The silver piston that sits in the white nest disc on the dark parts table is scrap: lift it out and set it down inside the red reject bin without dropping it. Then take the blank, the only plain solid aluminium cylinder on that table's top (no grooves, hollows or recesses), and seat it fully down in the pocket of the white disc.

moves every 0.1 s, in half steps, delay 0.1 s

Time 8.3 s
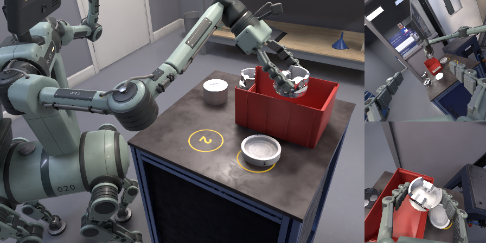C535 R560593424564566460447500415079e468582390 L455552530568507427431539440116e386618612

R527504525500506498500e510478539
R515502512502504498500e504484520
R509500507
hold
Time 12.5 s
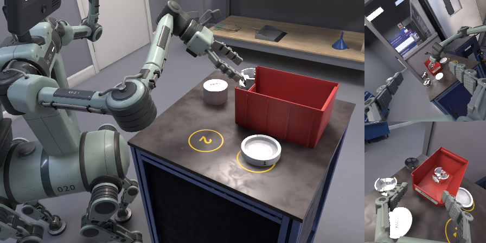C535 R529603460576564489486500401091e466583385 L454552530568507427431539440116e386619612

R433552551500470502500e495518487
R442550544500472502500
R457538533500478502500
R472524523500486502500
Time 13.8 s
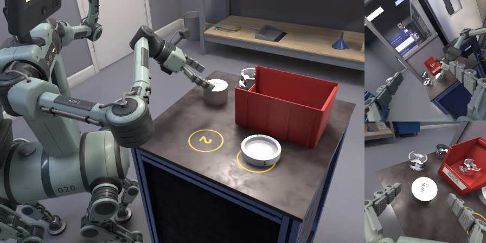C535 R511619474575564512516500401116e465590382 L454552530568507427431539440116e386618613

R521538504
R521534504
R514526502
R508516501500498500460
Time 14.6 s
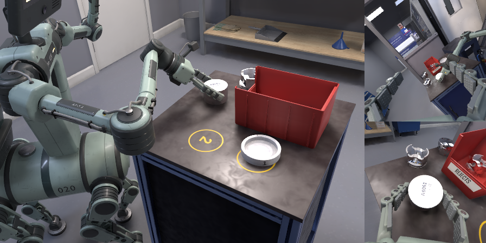C535 R517629475575564513517500401080e465595382 L454552530568507427431539440116e386618613

R500500500500500500490
R500500500500500500490
hold
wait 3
R499490492
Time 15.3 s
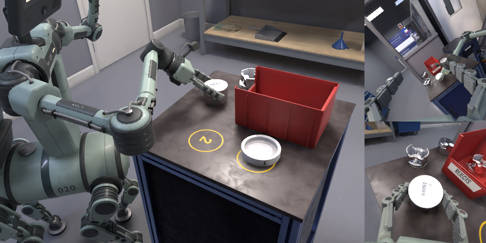C535 R517629475575564513517500401079e465595383 L454552530568507427431539440116e386618613

R496476482500502500500
R492454467
R487442449500504498500
R482450425500508498500e462474442
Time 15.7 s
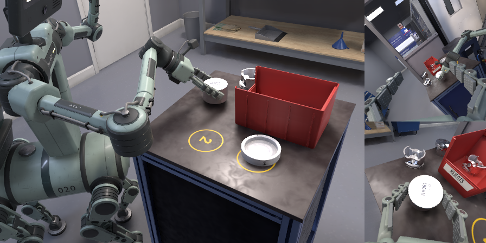C535 R516625471575565512516500401079e463594379 L455552530568507427431539440116e386618613

R478470408500510498500e446482427
R479484398500510498500e433494419
R481494395500510500500e425500423
R495496394500510500500e420500428
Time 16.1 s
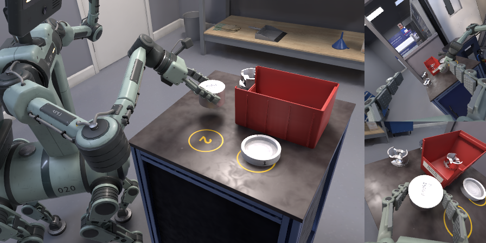C535 R512618452576564508510500400079e452590364 L455552530568507427431539440116e386619613

R511498396500510500500e421502438
R534498402500510500500e432502451
R551498408498508498500e446502466
R565500417498506498500
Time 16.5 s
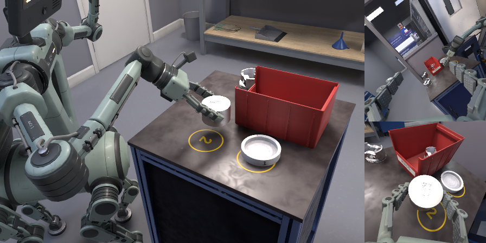C535 R514618430576565503503501400079e435591350 L455552530568507427431539440116e386619613

R575500426
R575498434500504498500
R568496442500504498500
R550496458
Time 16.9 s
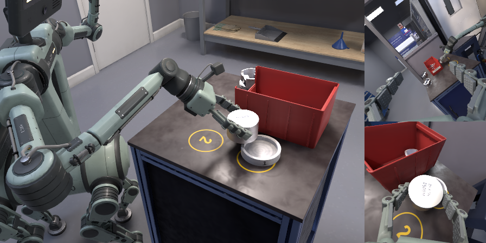C535 R530619412576565500500500400079e430592347 L455552530568507427431539440116e386618613

R531494473500502498500
R517494486
R508494495
hold
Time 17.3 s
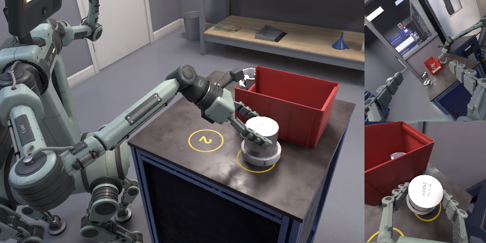C535 R538619405576565498498500400079e431592348 L455552530568507427431539440116e386618613

R500494500
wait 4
R498494502
hold
hold
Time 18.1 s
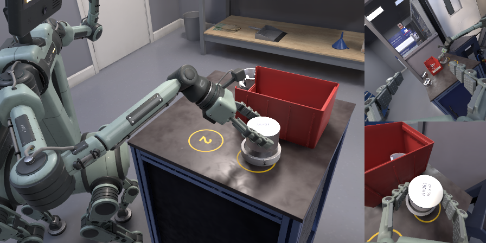C535 R539619405576564498498500400079e431592348 L455552530568507427431539440116e386618613

hold
R496504500
R496514502
R498520502
R498520502
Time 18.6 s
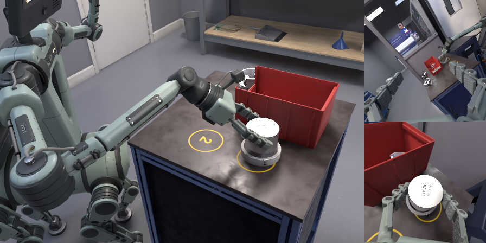C535 R539621405577564498498500400079e431593348 L455552530568507427431539440116e386618613

R496518500
R498516500
R498512500
R500508500500500500515
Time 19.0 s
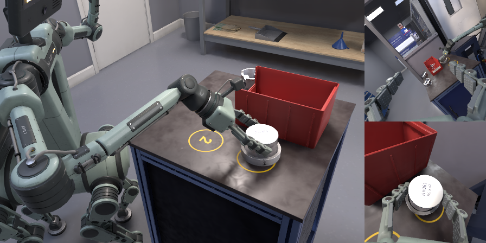C535 R539626405577564498498500400079e431594348 L455552530568507427431539440116e386618613

R498504500
R498502500
hold
hold
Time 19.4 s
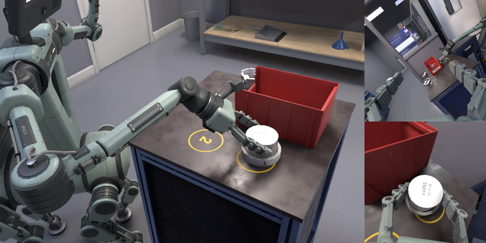C535 R539626405577564498498500400080e431594348 L454552530568507427431539440116e386618613

hold
hold
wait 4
R502502500
hold
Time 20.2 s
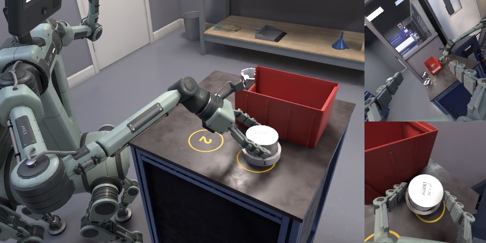C535 R539627405577564498498500400094e431594348 L454552530568507427431539440116e386618613

hold
hold
R496490500
R492476499
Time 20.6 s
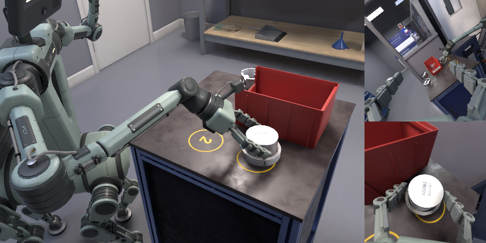C535 R539627405577564498498500400094e431594348 L454552530568507427431539440116e386618613

R484454500
R478438502e493482495
R476432501e492478499
R478436500
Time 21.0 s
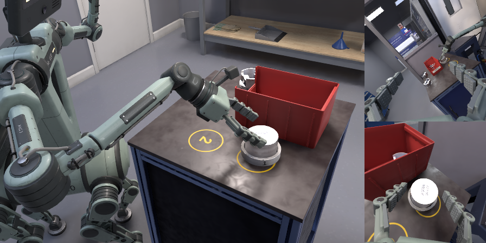C535 R535616406577564498498500400094e429592347 L454551530568507427431539440116e386618612

R484452500
R490468499
R494484501
R498492500
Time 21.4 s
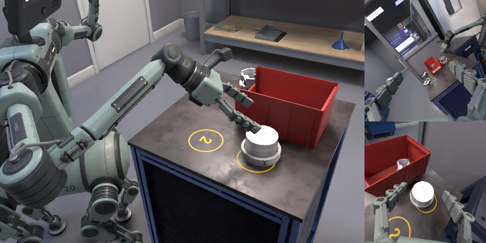C535 R531606405577564498498500400094e428589346 L454552530568507427431539440116e386619612

R500496500
R500498500
hold
hold
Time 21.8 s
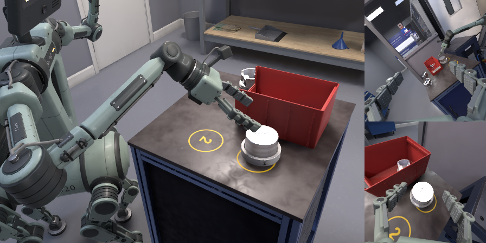C535 R531606405577564498498500400094e428589346 L454552530568507427431539440116e386619612

hold
hold
hold
hold
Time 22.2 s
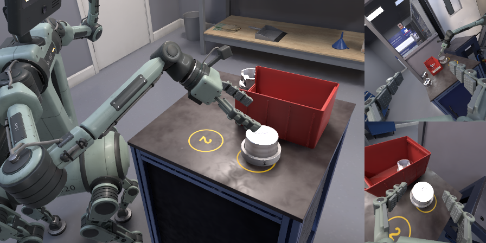C535 R531606406577564498498500400094e428589346 L454552530568507427431539440116e386619612

hold
hold
hold
hold
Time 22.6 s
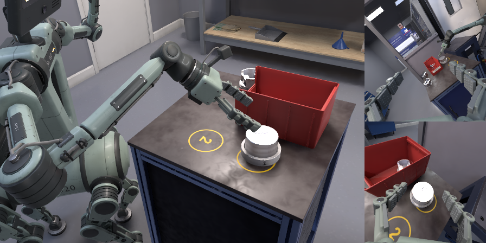C535 R531606406577564498498500400094e428589346 L454552530568507427431539440116e386619612

done
